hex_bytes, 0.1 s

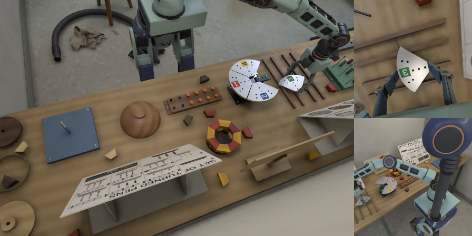R 626 812 629, 0 100 0, 34 0 -94, 91. Base. Camera 1662, 7 89 45, 100 -8 0

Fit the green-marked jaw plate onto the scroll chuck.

80080175F800800800742800800800
